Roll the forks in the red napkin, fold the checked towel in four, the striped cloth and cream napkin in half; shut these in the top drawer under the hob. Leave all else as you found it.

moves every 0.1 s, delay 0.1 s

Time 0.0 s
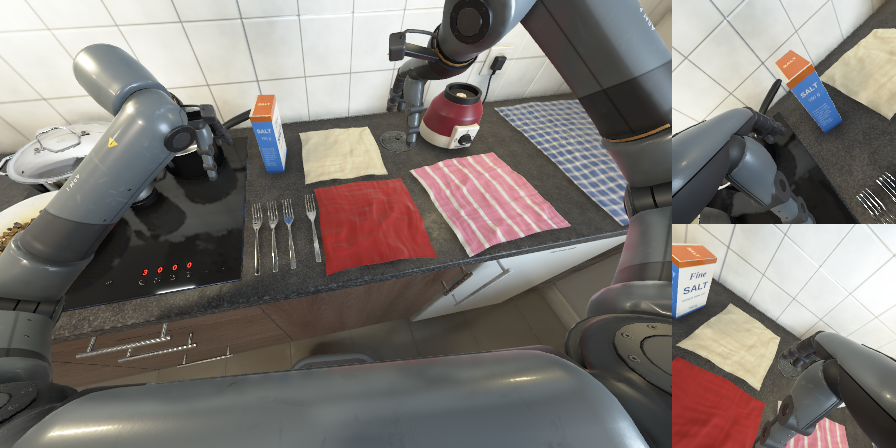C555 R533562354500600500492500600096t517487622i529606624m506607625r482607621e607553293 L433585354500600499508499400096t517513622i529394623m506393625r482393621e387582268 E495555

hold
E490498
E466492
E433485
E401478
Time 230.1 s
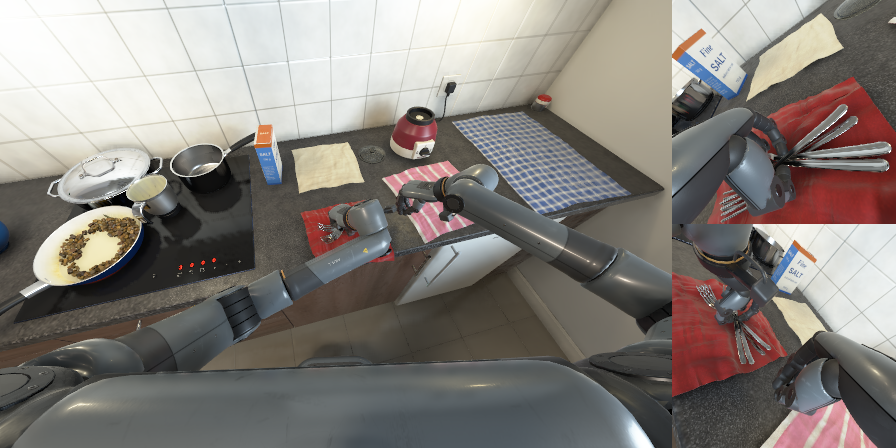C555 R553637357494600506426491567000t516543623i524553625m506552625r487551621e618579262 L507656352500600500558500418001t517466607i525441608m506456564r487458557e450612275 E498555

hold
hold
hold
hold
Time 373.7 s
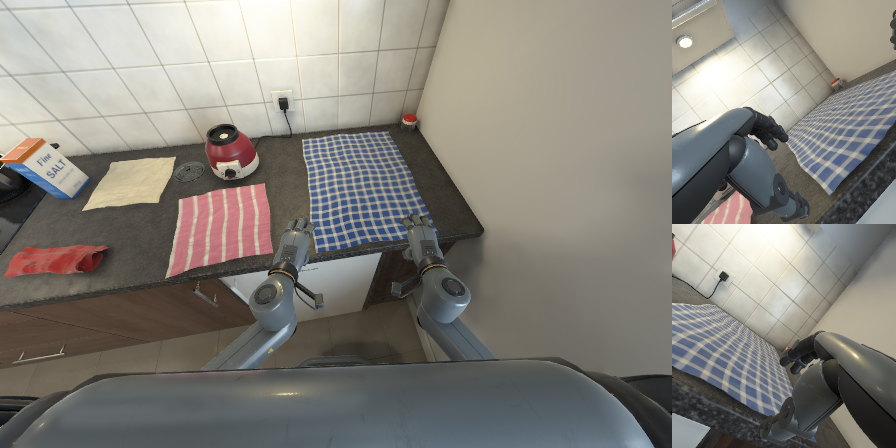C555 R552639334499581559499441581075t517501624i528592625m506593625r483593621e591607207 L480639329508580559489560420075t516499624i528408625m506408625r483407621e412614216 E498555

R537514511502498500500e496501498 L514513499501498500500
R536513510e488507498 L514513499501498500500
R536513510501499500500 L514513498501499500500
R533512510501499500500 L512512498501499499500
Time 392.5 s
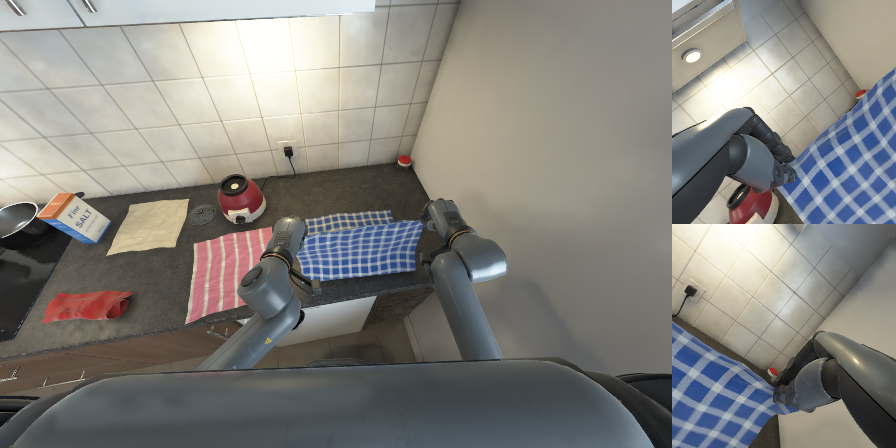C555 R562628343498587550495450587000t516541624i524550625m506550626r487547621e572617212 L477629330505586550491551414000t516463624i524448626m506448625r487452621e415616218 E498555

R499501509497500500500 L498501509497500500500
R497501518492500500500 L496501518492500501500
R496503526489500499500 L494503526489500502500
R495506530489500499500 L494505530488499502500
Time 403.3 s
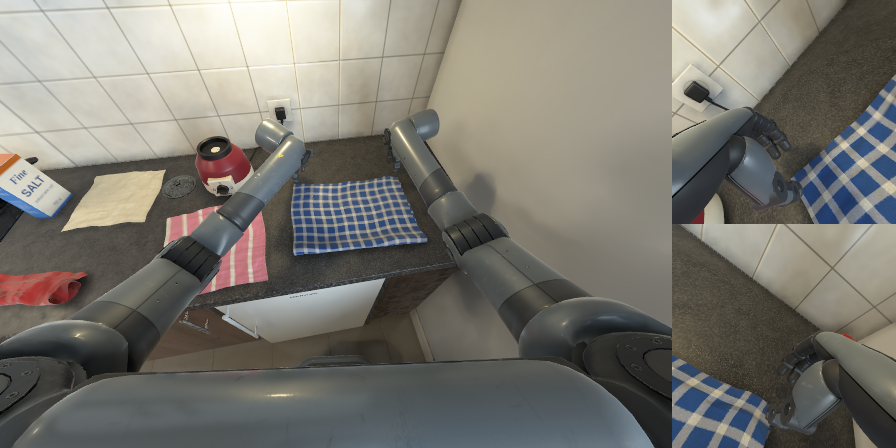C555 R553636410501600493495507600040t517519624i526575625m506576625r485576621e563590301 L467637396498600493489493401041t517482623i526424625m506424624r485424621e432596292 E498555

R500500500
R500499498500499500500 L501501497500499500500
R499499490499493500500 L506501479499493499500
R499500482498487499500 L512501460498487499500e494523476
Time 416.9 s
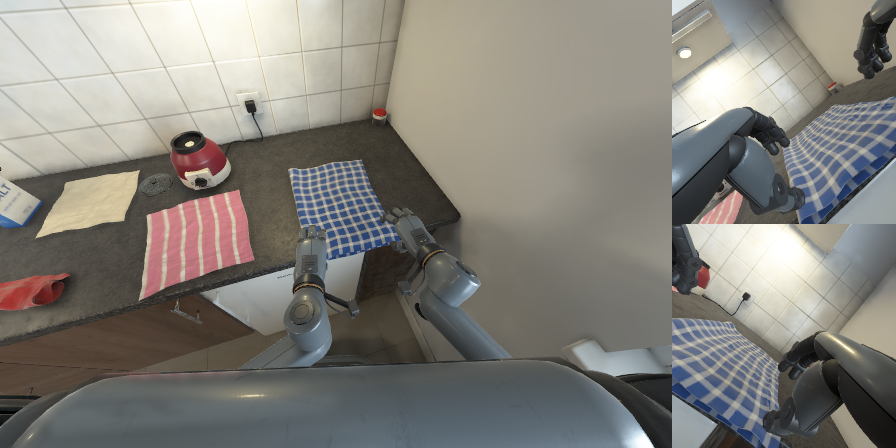C555 R538633336480581555472441576055t517511624i527582625m506582625r484583621e596606213 L488633321496581559504559419055t516489623i527417624m506417624r484418621e418618221 E498555

hold
R500509498503500501500 L500510498503500500500
R500520498505500502500 L500521497505500500500
R499525498506500502500 L499526498506501500500
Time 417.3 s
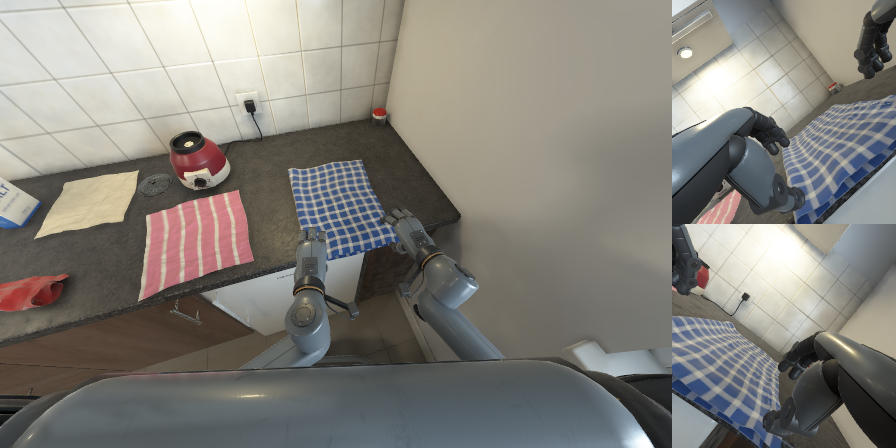C555 R538636336480579557473439574055t517511624i527582625m506582625r484583621e593607211 L488636321496579561504561421055t516489623i527417624m506417624r484417621e417617220 E498555

R498524499506500502500 L499526499506501500500
R498525498505500502500 L500526499506500500500
R499523499505500503500 L500524499506500500500
R500518501506500503500 L499518501506500501500
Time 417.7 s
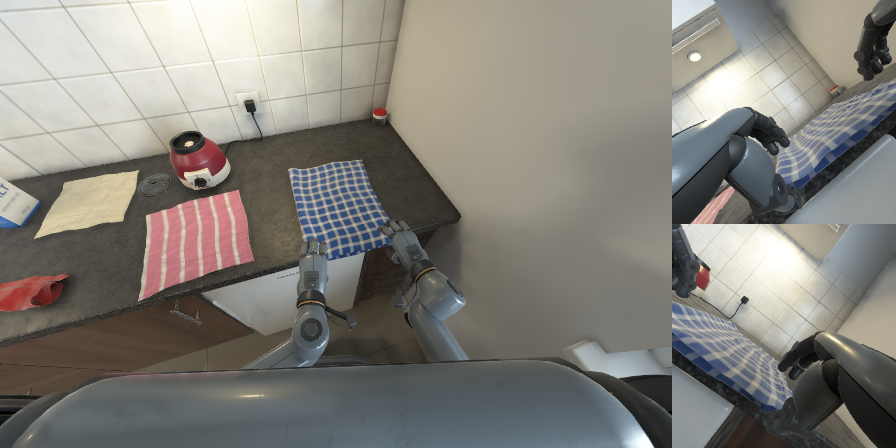C555 R538646335477573564475432569055t517511624i527582625m506582625r484583621e575613204 L488647320496573568504568427055t516489623i527417624m506417624r484417621e416617222 E498555

R499512503507500502500 L498512504507500501500
R498510504506500502500 L498509505507500500500
R499508505506500502500 L498508505506500500500
R498506507506500502500 L498506507506500500500
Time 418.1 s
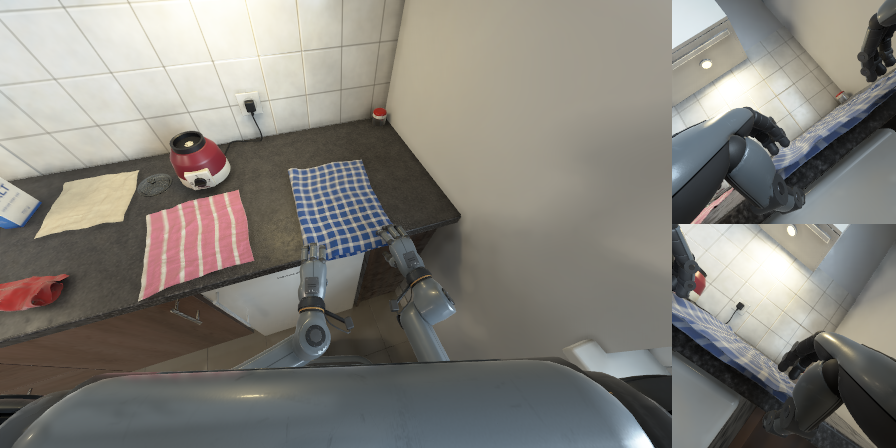C555 R537652337474566571477425562055t517511624i527582625m506582625r484583621e562616204 L487652322496565575503576435055t516489623i527417624m506417624r484417621e415617225 E498555

R498503510505500502500 L498503509506500500500
R497502511505500502500 L497502510505500501500
R497501510505500502500t500503500i500497500m500497500r500497500 L496502510505500501500t500497500i500503500m500502500r500503500
Rt500504500i500498500m500498500 L498500505t501495500m500501500
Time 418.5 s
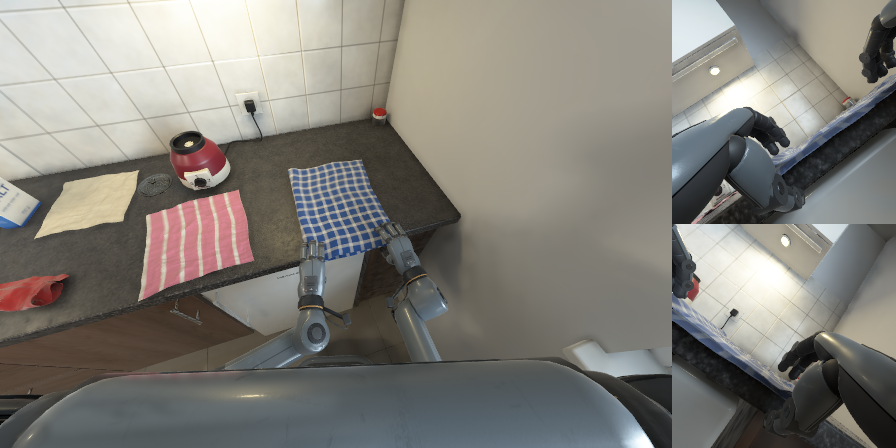C555 R536653341473559576480419555055t517511624i527582625m506582625r484582621e556618209 L486654326495559581503581441055t516489623i527417624m506417624r484418621e415618230 E498555

R500498500t501511499i500495499m500497499r500495500 L499498500t501489499i500506500m500502500r500505500
R501497497t500504500i500496500m500496500 L500497498t500496500m500504500
R501497497t500504500i500496500m500497500r500495500 L500497497t500496500i500505500r500505500
R500498499t500499500i500499500r500498500 L500498498m500504501
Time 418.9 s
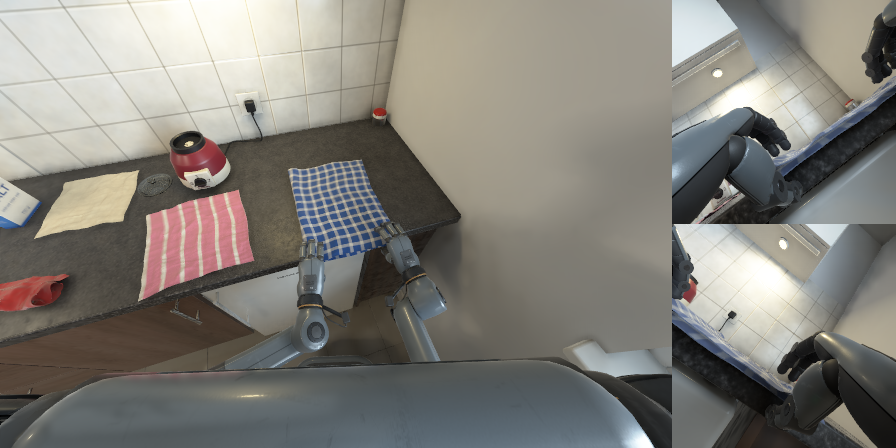C555 R536652341472558577480418554043t517519623i526577625m506578625r485578621e555618210 L486653326495557582503582443043t517482623i526423624m506421624r485422621e415618231 E498555

R500498499t500503500i500495500m500495500r500495500 L500498498t500497500i500504500m500504500r500505500
R500497498t500503500m500495500r500496500 L500498498t500497500i500504500m500505500r500504500
R501497498t500503500i500495500m500495500r500495500 L500497498t500497500m500505500r500505500
R501498498t500503500i500495500m500495500r500496500 L500497498t500497500i500503500m500505500r500504500
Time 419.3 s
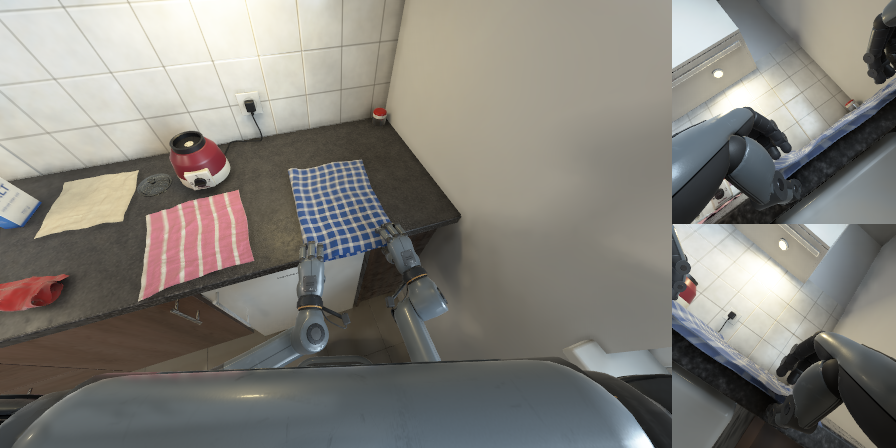C555 R536651340472558577480418554036t517521623i526573625m506573625r485572621e555618208 L486652325495557582503582443035t517479623i526428624m506426624r485428621e415617230 E498555

R501498498t500503500i500495500m500495500r500495500 L500498498t500497500i500503500m500505500r500505500
R501498498t500503500i500495500m500495500r500496500 L500498498t500497500i500503500m500505500
R501498499t500504500i500495500m500495500r500495500 L501498499t500497500i500503500m500505500r500505500
R501498499t500504500i500496500m500495500r500496500 L501498499t500496500i500503500m500505500
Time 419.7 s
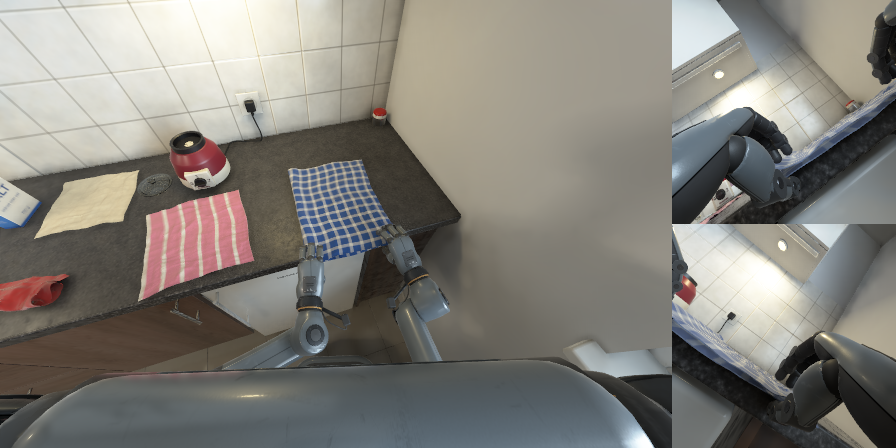C555 R537650340472558577480418554027t517524623i525567625m506567625r486567621e556618208 L486651325495557582503582443027t517476623i525431624m506432625r486433621e414617229 E498555

R500498498t500504500i500495500m500495500r500495500 L500498498i500503500m500505500r500505500
R500498498t500504500i500496500m500496500r500496500 L500498498t500496500i500503500m500505500
R501498498t500504500i500495500m500495500r500495500 L500498498t500494500i499505500m500505500r500505500
Rt500504500i500496500m500496500r500496500 L500499498t500496500i500503500m500505500
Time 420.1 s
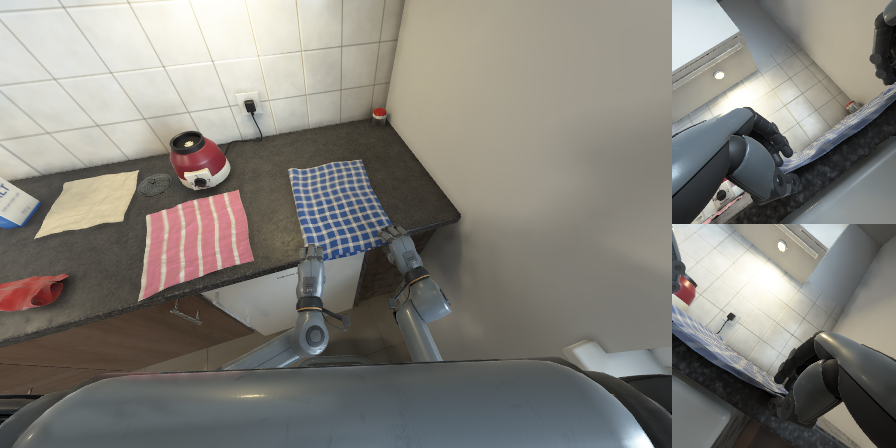C555 R537649339472558577480418554016t517529624i525561625m506561625r486561621e556617207 L486650324495557582503582443018t517471623i525435624m506438625r486438621e414617229 E498555

R501499499t500504500i500495500m500494500r500495500 L500499498t500496500i500503500m500505500r500505500
R501499498t500504500i499495500m500494500r500495500 L500498498t500496500i500503500m500505500r500506500
R500499498t500505500i499494500m500494500r500495500 Lm500505500
R500499499t500505500i499494500m500494500r500494500 Lt500496500i500504500m500505500r501506500
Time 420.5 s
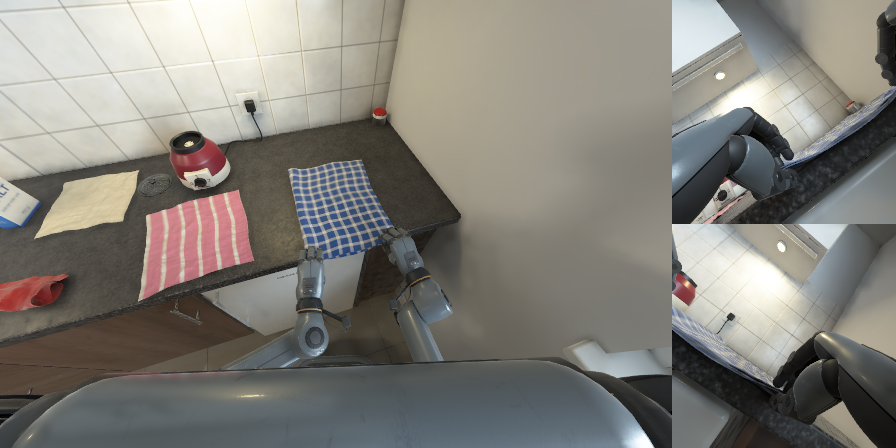C555 R537649338472558577480418554005t517533624i524556625m506555625r487556621e556617206 L486649323495557582503582443008t517466623i525439624m506444625r487445621e414617228 E498555

R500499500t500505500i499494499m500494499r501494500 Lt500496500i500504500m500505500r501506500
Rt500506500i499494498r501494500 Lt499496500m500506499r501506500
Rt500504499i500496499m500497499 Lt500495500i500504500m500505499
Rt501514495i499491497m500494497 Lt500494500i500504500m500505499
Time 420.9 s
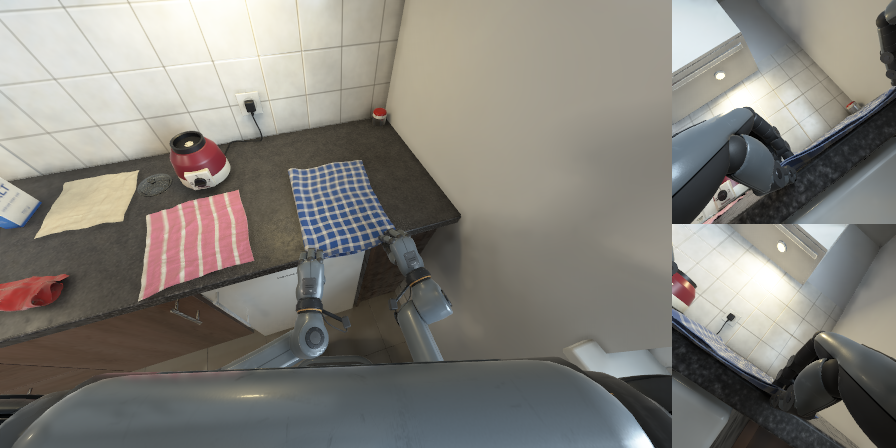C555 R537648338472558577480418554001t517534625i524552625m506551626r487549621e556617206 L486650323495557582503582443001t517464624i524443625m506448626r487452621e414617228 E498555

Rt502523492i499486495m500491496 Lt500496499i500505500
Rt503528489i499484493m500490495 Lt500498499i499506500m500503499
Li499507499m500503498
Lt500494498m500504498
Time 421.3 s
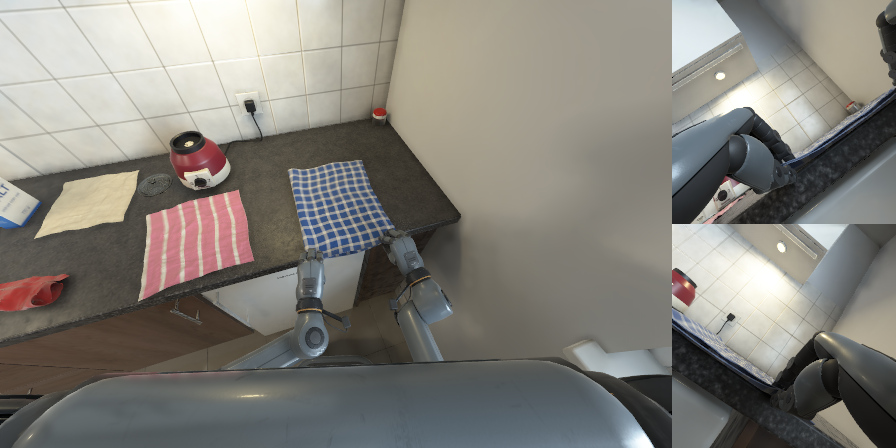C555 R537648338472558577480418554000t517534625i524550625m506551626r487548621e556617206 L486649323495557582503582443001t517465625i524446626m506449626r487453621e414617228 E498555

Lt501484495i499507497m500506497
R500499500 L500499499t503475491i499511495m500509496
R499494498 L498493498t503470488i499514493m500510495
R497487496 L496487496
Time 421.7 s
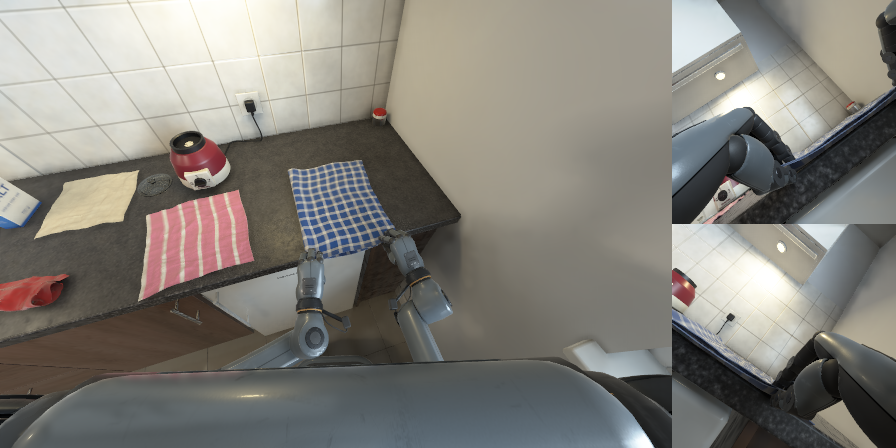C555 R537647338472558577480418554000t517535624i524550625m506551626r487548621e556616205 L486648323495557582503582443000t517464624i524447625m506449626r487453621e413617227 E498555

R496482495 L495483495
R495480495 L494481495
R495480494501500500500 L494480496
R495480495 L494479496
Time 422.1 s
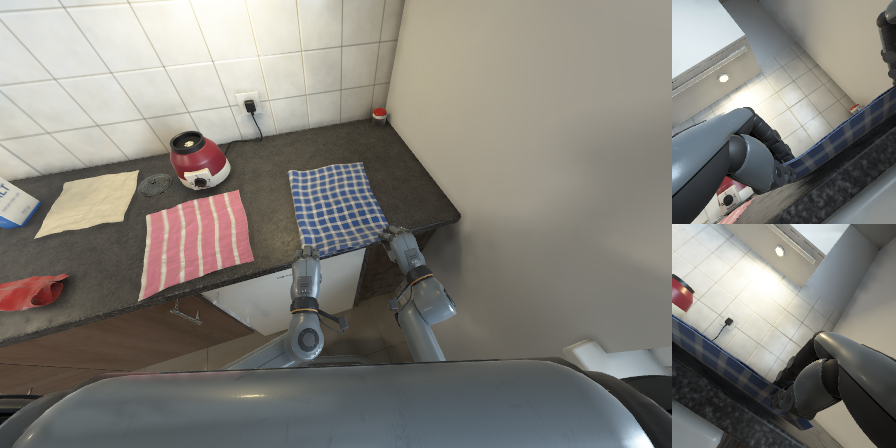C555 R535640336472558577480418554000t517535624i524550625m506551626r487548621e558615203 L483641321496558582503582442000t517464624i524447625m506449626r487453621e411615225 E498555

R495479496 L493478496501500500500
R494477496 L493478495
R494476495 L493477495
R494476495 L493476495501500500500
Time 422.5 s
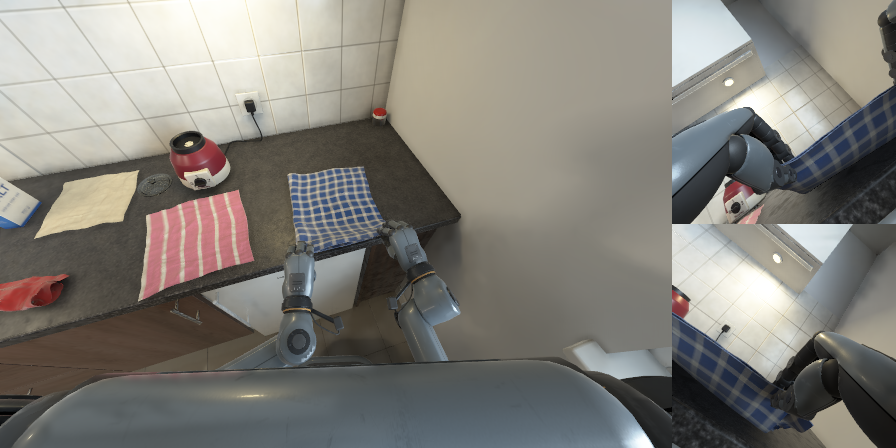C555 R532631334472557577480418554000t517535624i524550625m506551626r487548621e559613199 L481632319496557582503582443000t517464624i524447625m506449626r487453621e407612222 E498555

R494475495501500501500 L492475495
R493474496 L491474495
R493473496 L491473496e490492497
R492472495 L492472495
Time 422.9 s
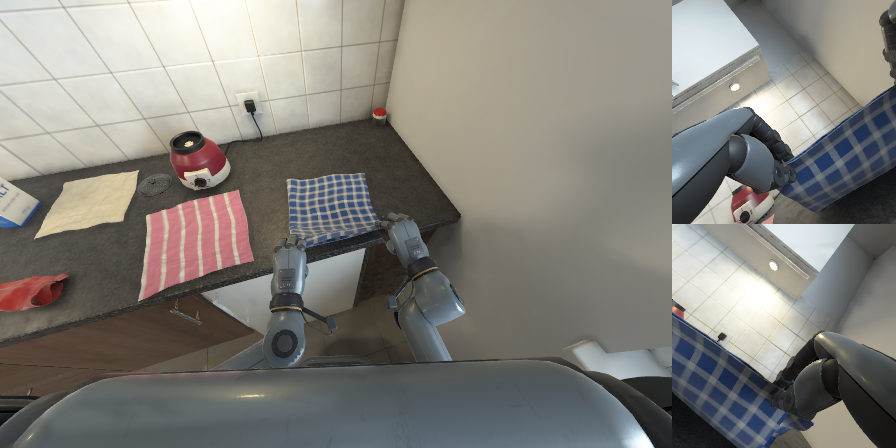C555 R529619332471556578481417553000t517535624i524550625m506551626r487548621e562612197 L477620317496557582503582443000t517464624i524446625m506449626r487453621e403609219 E498555

R492471495501500500500 L492471495501500500500
R493472496 L491472495
R495482497 L494481497
R498493499
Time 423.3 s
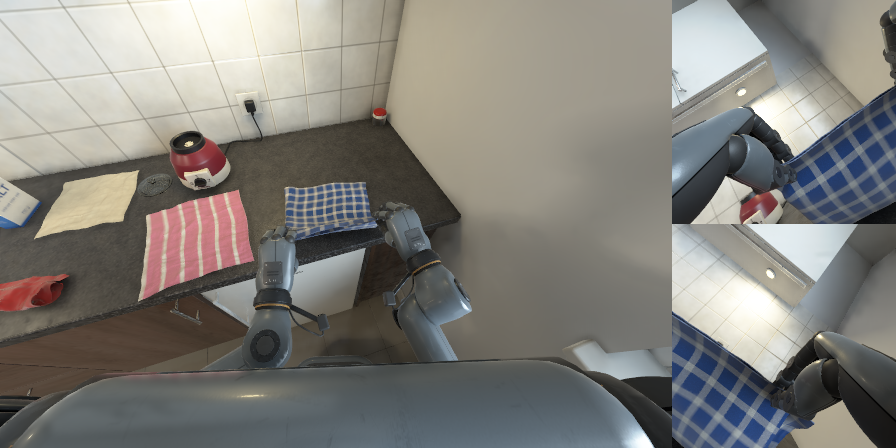C555 R525607330471556578481417552000t517535624i524550625m506551626r487548621e567611196 L474608315496556583503583444000t517464624i524446625m506449626r487453621e399605217 E498555

hold
L500501500
hold
hold
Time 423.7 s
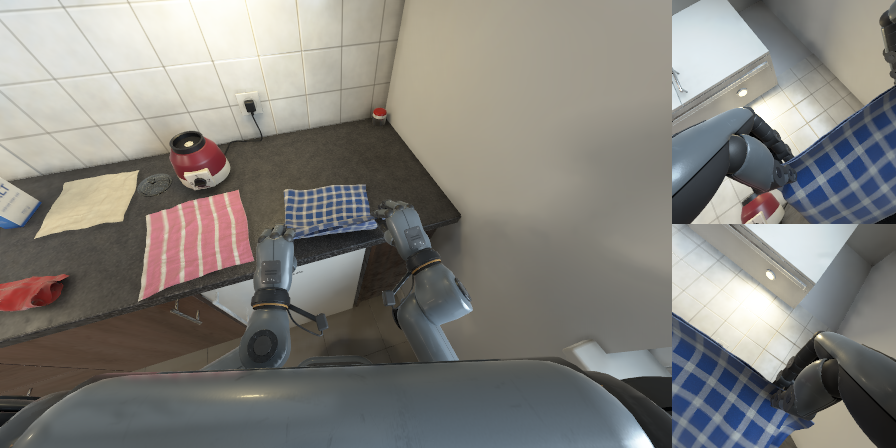C555 R525607330471556578481417552000t517535624i524550625m506551626r487548621e567610196 L474608315496556583503583444000t517464624i524446625m506449626r487453621e399605217 E498555

hold
R494500506497502499500 L492500512498502500500
R487500512494504498500e504511520 L484500524495503500500
R484500516494505498500e505513526 L481500529493504500500
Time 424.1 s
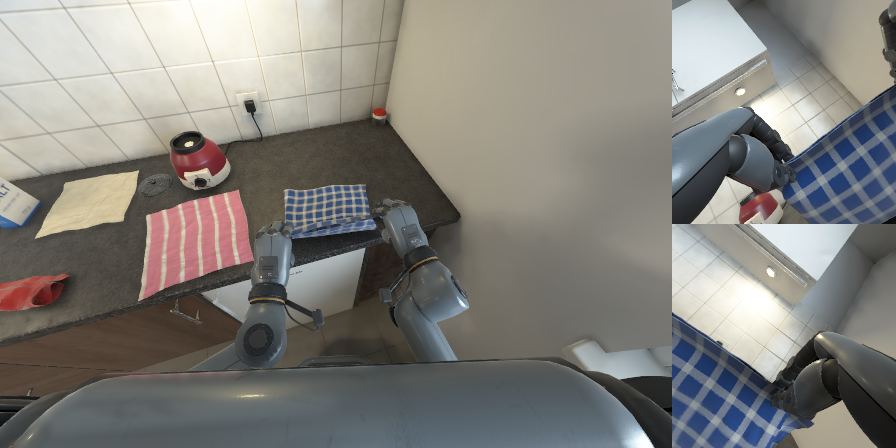C555 R523607332473558577481419555000t517535624i524550625m506551626r487548621e567611198 L471608319497558582502582442000t517464624i524446625m506449626r487453621e397605218 E498555

R485501517494505498500e505513529 L482500528493505500500
R488501517493504498500e504512531 L486499527493505500500
R492500517493504498500e505511534 L489499526493504500500
R495500519490502497500e513510543 L492499526490502501500
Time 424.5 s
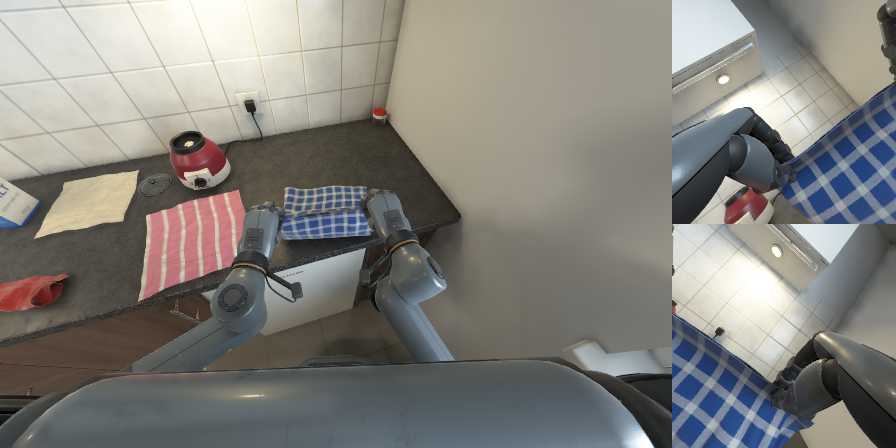C555 R518608339481566572483425564000t517535624i524550625m506551626r487548621e569617210 L465609330503566575498575434000t517464624i524447625m506449626r487453621e392601224 E498555

R496500521486501496500e518508552 L494499526486500501500
R497500523485500496500e515505556 L496499526485500501500
R497501524485500496500e508502555 L497499525484500501500
R497501524485499496500e501499554 L497499524484500501500
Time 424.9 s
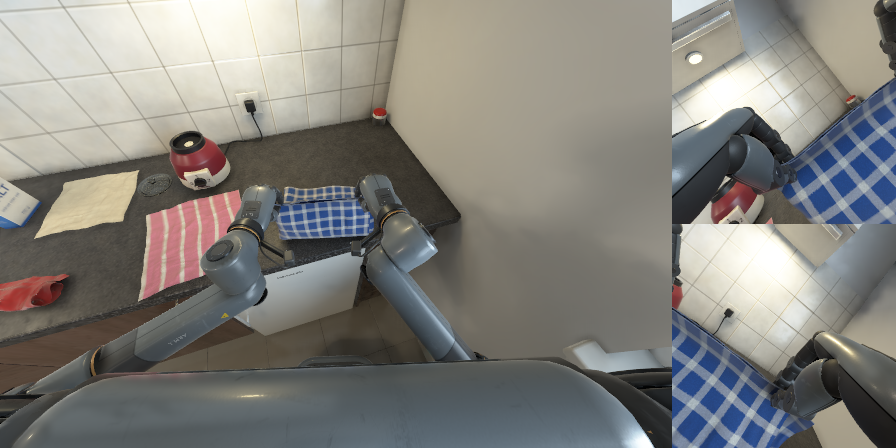C555 R516608348485580558481440578000t517535624i524551625m506551626r487547621e574620231 L463609341503580560496560420000t517464624i524447625m506449626r487453621e390600235 E498555

R497500524484499496500e495496552 L497499523484500501500
R496501525484500496500e491494550 L496500524485500501500
R496502526485500496500 L497502525485500501500
R496506526485500495500 L497506526484500501500
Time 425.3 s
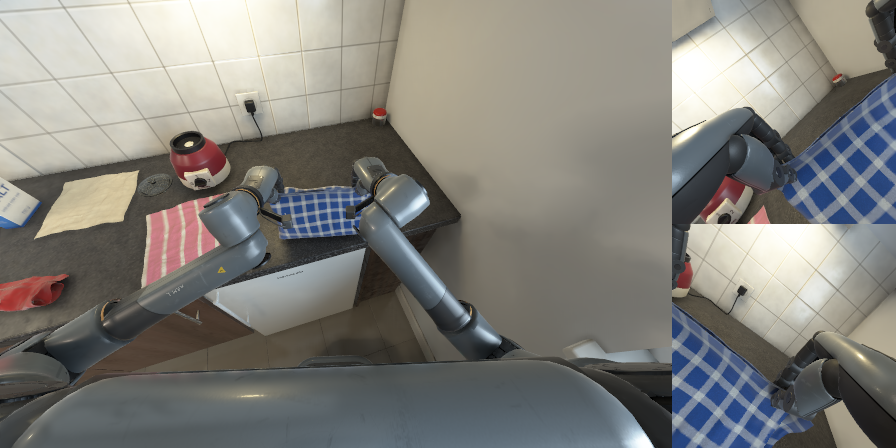C555 R515610358490592538478461589000t517535624i524551625m506551626r487547621e573619254 L462610350502592540495540408000t517464624i524447625m506449626r487453621e391598252 E498555

R496511526484500495500 L497510527483500501500
R496518526484499496500 L496517527483500501500
R496524526484499496500 L496523527483500501500
R496530527484500496500 L497529527483500501500
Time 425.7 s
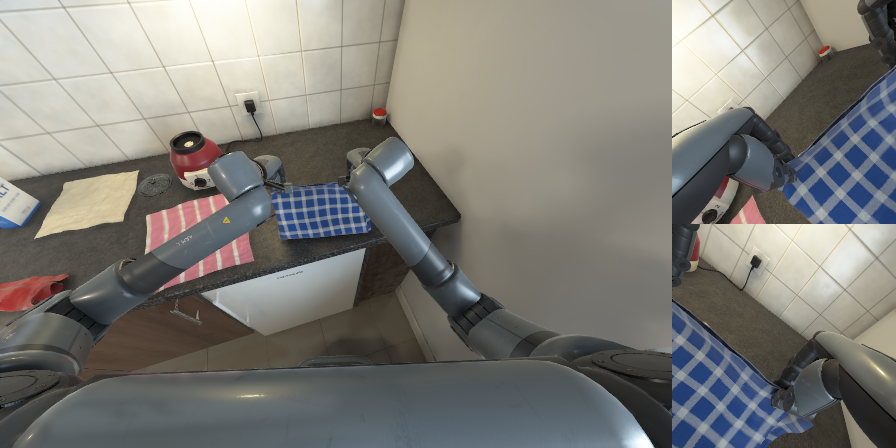C555 R513616369496599515476485596000t517535624i524551625m506551626r487547621e567614271 L460617361501599515495515401000t517464624i524447625m506449626r487453621e394595266 E498555

R496530526485500496500 L497530526484500501500
R498519516491500498500 L498519517491500501500
R500507505 L499506506497500500500
hold
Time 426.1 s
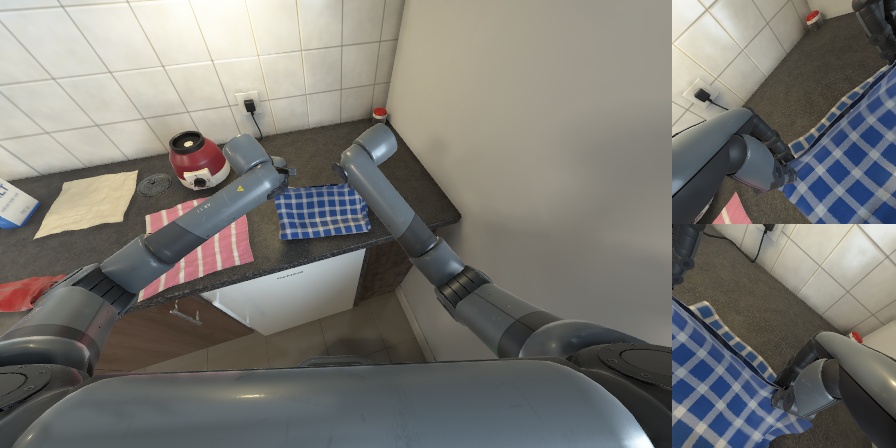C555 R512626376501600496476504597000t517535624i524551625m506551626r487547621e562608282 L459627369500600496495496400000t517464624i524447625m506449626r487453621e401593276 E498555

hold
hold
hold
R503502503498501499500 L503502505499501500500
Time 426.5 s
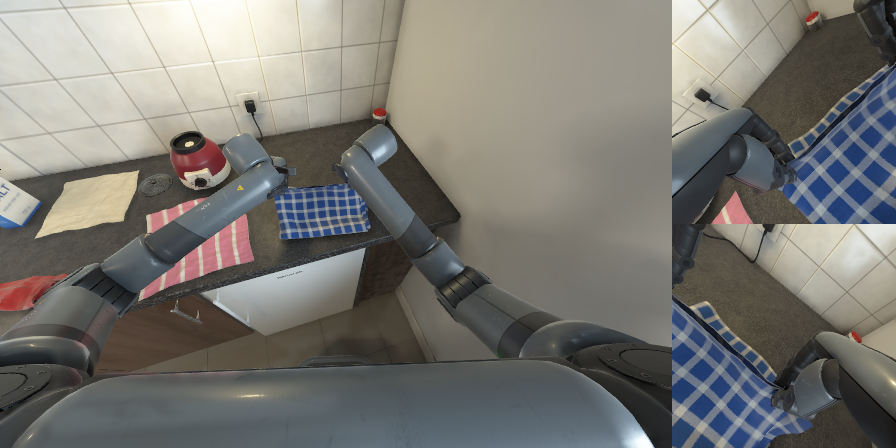C555 R512626377500600497476503597000t517535624i524551625m506551626r487547621e562609283 L459627369500600497495497400000t517464624i524447625m506449626r487453621e401593277 E498555

R507502504497503499500 L507502508497503501500
R508503505496503499500 L508503509496503501500
R507505506496503499500 L507505510496503500500
R506506507496503499500 L505507511496503500500
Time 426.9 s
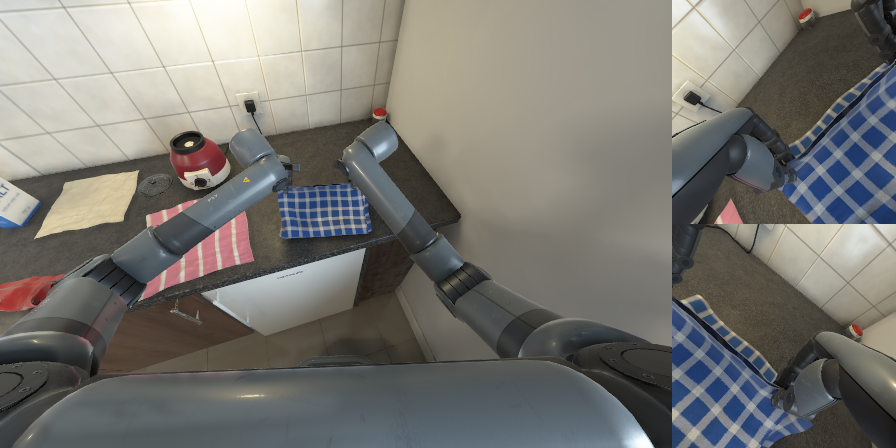C555 R515627378502600492479508598000t517535624i524551625m506551626r487547621e561608284 L462628372499600492491492401000t517464624i524447625m506449626r487453621e404592281 E498555

R504508508496503499500 L504507512496503500500
R503509509495502499500 L503509512496502501500
R503512511494500499500 L503511513495501501500
R502515513494499498500e500486516 L503515514493500501500
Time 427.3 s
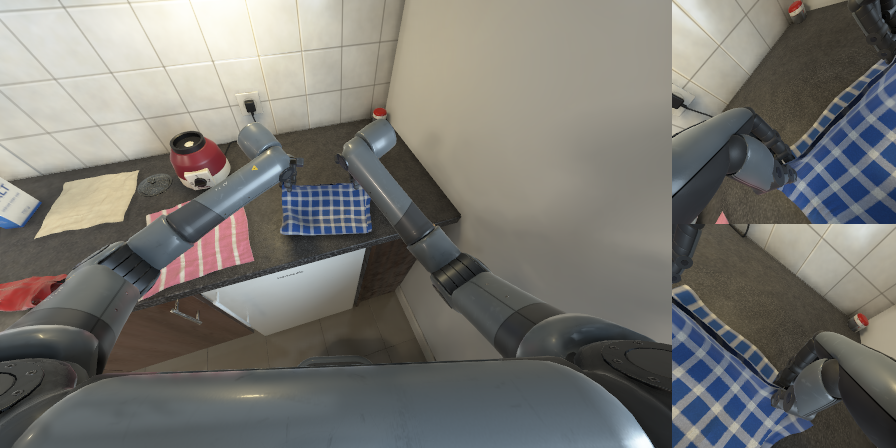C555 R517632382503599484483517597000t517535624i524551625m506551626r487547621e559604289 L464633378498599484488484402000t517464624i524447625m506449626r487453621e410590288 E498555

R501516513494500498500e502484517 L501516514494500501500e514493515
R502510509e502489510 L500510508497500500500
L500502502
L500499498500500500500
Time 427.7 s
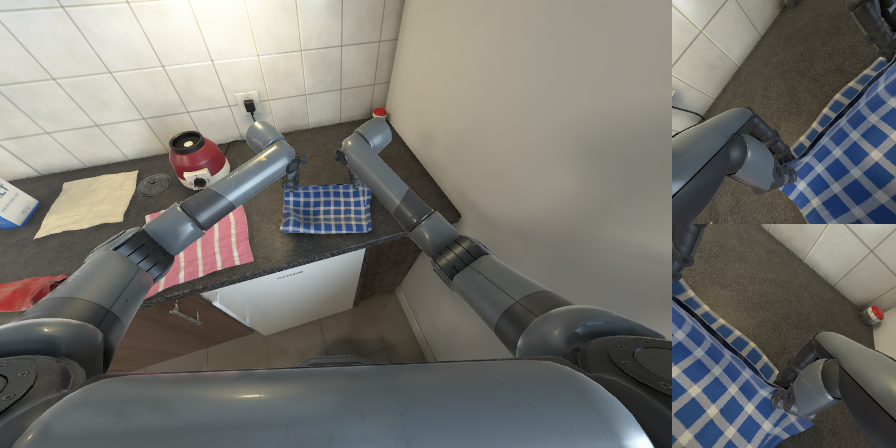C555 R517636386504597478483523596000t517535624i524551625m506551626r487547621e559599293 L464637381498597478488478403000t517464624i524447625m506449626r487453621e414588291 E498555

R500499498 L499499498
hold
hold
L500500501
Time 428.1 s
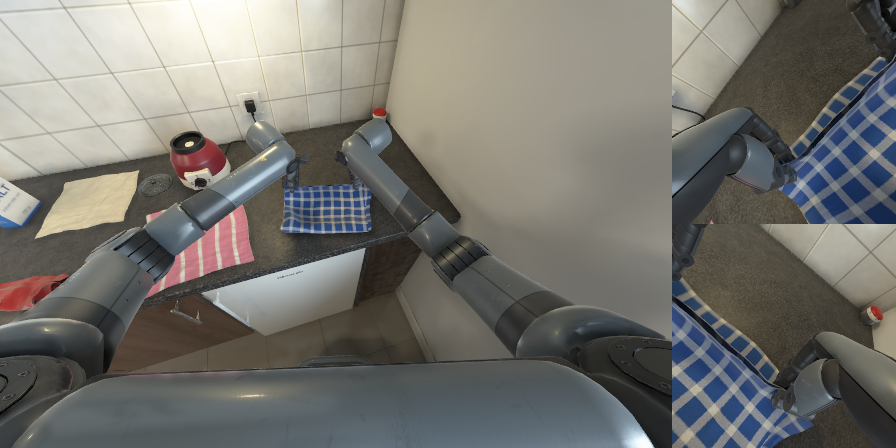C555 R517636386504598478483522596000t517535624i524551625m506551626r487547621e559599294 L464637381497597478488478403000t517464624i524447625m506449626r487453621e414588292 E498555

L500499501
L499499501
hold
hold
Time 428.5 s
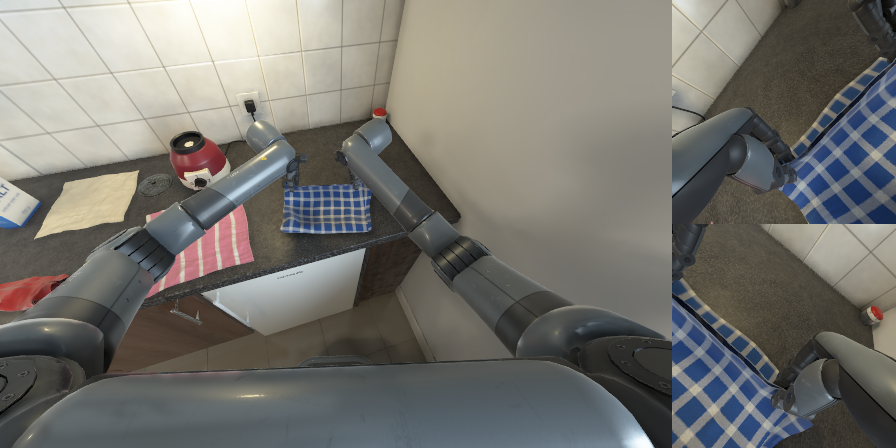C555 R517636386504598478483522596000t517535624i524551625m506551626r487547621e559599294 L464637382497597478488478403000t517464624i524447625m506449626r487453621e414588292 E498555

R500506506498500500500 L500506505498500500500
R500512510496500499500 L500511510496500501500
R499513511495500499500 L501513511495500501500
R499512510496500499500e493486512 L500512509496500501500
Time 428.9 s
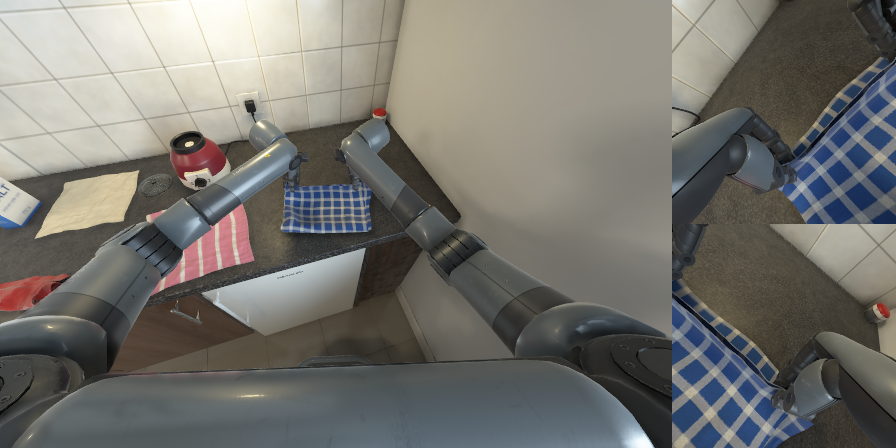C555 R517639389505597474483526595000t517535624i524551625m506551626r487547621e557597296 L464640384497596474488474404000t517464624i524447625m506449626r487453621e417587294 E498555

R500510507497500499500e498488510 L500509506
R501508504e499492506 L500506504499500500500
R500506502499500500500 L500506503499500500500
R500505502 L500506502499500500500
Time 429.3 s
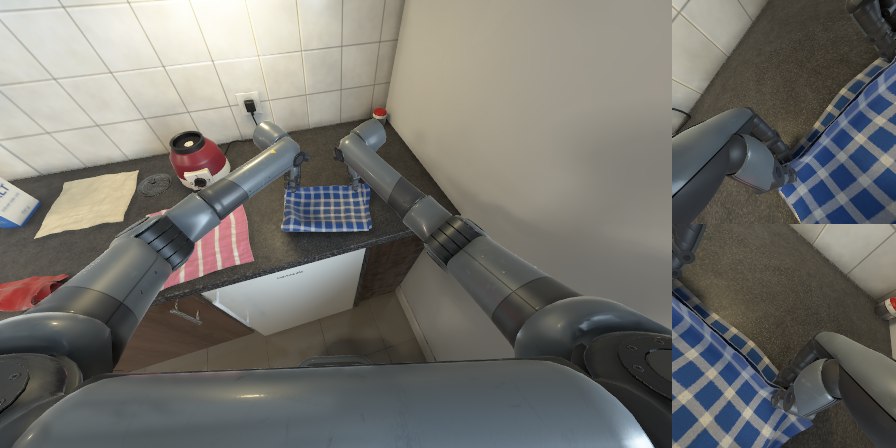C555 R517644391506595470484530594000t517535624i524551625m506551626r487547621e555592300 L464644387496595470488470405000t517464624i524447625m506449626r487453621e422586297 E498555

R500504502 L500504501
hold
hold
hold
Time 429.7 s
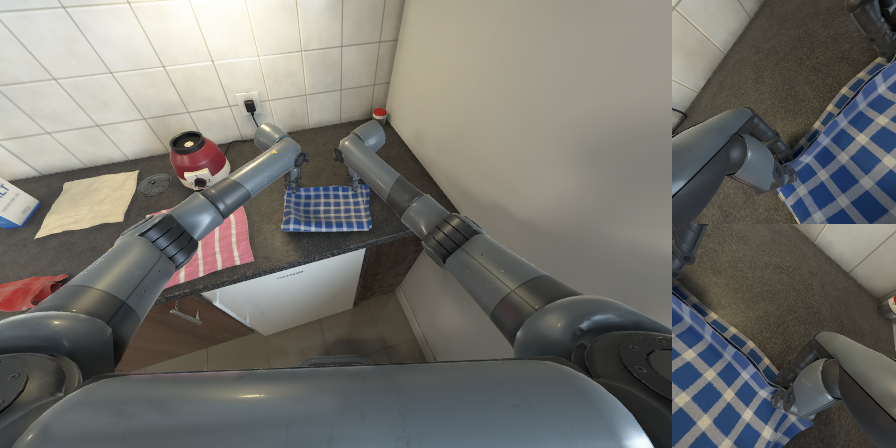C555 R517645392505595470484531594000t517535624i524551625m506551626r487547621e554591301 L464645387496595469488469406000t517464624i524447625m506449626r487453621e424586297 E498555

hold
hold
R500500500 L499500499
hold
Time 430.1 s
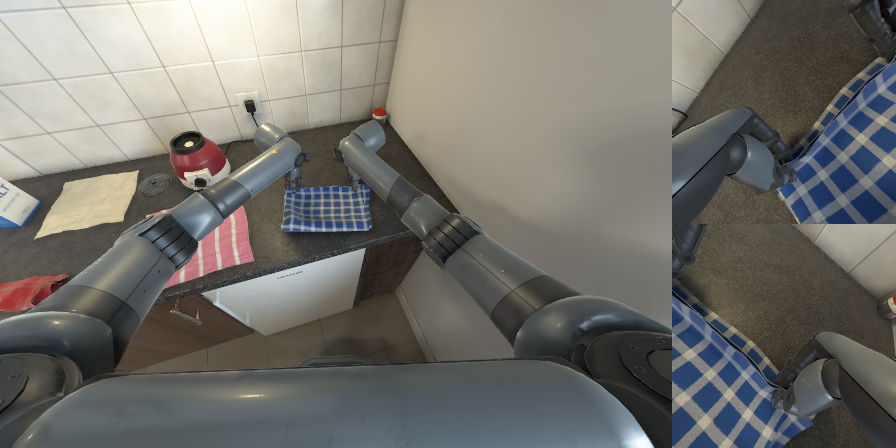C555 R517645392505595470484530594000t517535624i524551625m506551626r487547621e554591301 L464645387496595470488469406000t517464624i524447625m506449626r487453621e424586298 E498555

hold
hold
hold
R500500500502500500500 L500500500502500500500
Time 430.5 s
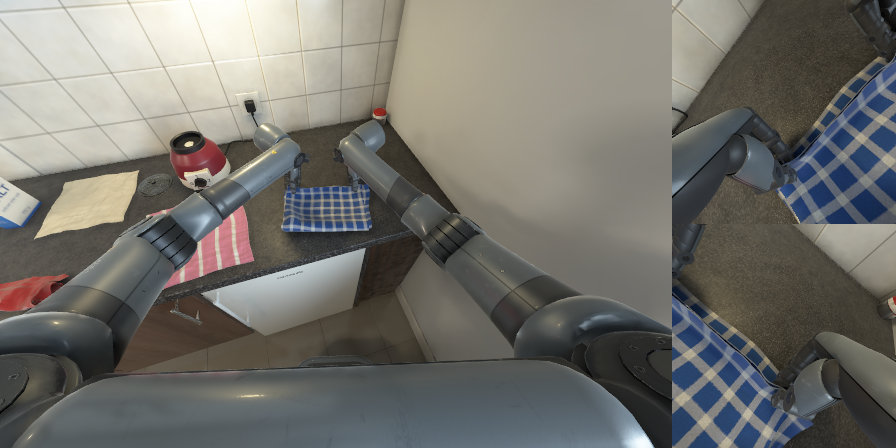C555 R517645392505595470484530594000t517535624i524551625m506551626r487547621e554591301 L464645387496595470488469406000t517464624i524447625m506449626r487453621e424586297 E498555

R500500500504500501500t503524491i499487494m500492495r500501500 L500499500504500500500t503475491i499512495m500509495r500499500
R500500500504500501500t501512496i500498499m500500498r499507500 L500499500504500500500t501488496i500503498m500500497r499492500
R500499500504500501500t500506499i500503500m500502498 L500499500504500499500t500495498i500500499m500498498r499493500
R500499500504500501500t500497500i501511501m500508499r499508499 L501500501505500499500t500503499i501494500m500492499r499490500
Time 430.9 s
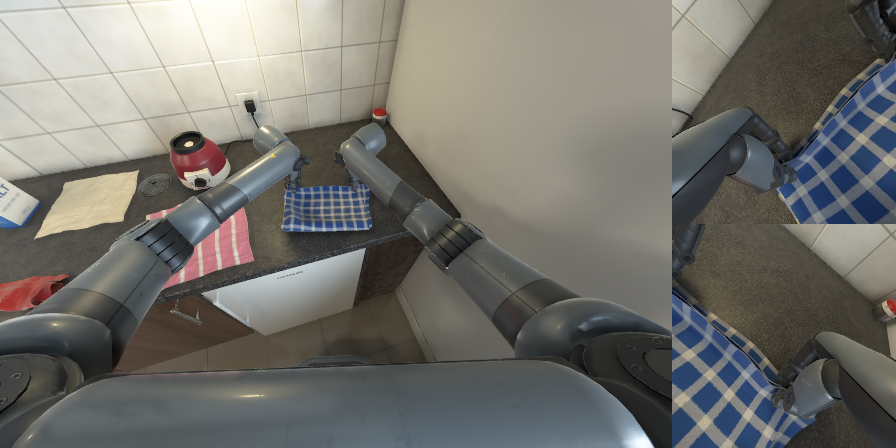C555 R517645392504597475483525595000t517536624i524553625m506553626r487551621e556593299 L464645387497597474488474404000t517463624i524445625m506447626r487449621e422587296 E498555

R500499501505500501500t500501500i500504499m500503499r500504500 L500500502505500499500t500501500i500498500m500497499r500496500
R500500501505500501500t500494499i501507498m500507499r499507500 L500500501504500499500t500507500i501493500m500492499r499493500
R500500500504500501500t500499500i500500499m500501500r500503500 L500499501504500500500t500503500i500497500m500498500r500497500
R500499500504500501500t500494500i501506500m500506500r499507500 L501499500505500500500t500507500i501493500m500493500r499492500
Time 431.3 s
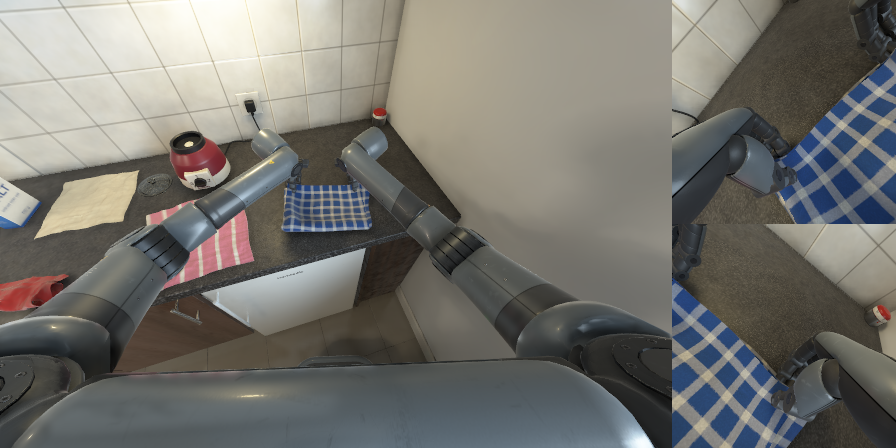C555 R517645393503598482483519597009t517534624i525560624m506560624r486559621e558596297 L464645388498598481488481403009t517466624i525440625m506440624r486441621e420589294 E498555

R500499501505500501500t500497500i500503500m500503500r500504500 L501499500505500500500t500502500i500498500m500498500r500497500
R499499501505500501500t500492500i501508500m500508500r499508500 L500500501505500499500t500507500i501494500m500493500r499493500
R499499500504500501500t500498500i500501500m500501500r500502500 L500498502504500499500t500502500i500498500m500499500r500498500
R500496501503500500500t500494500i500505500m500506500r499506500 L500495501503500500500t500507500i501494500m500494500r499494500
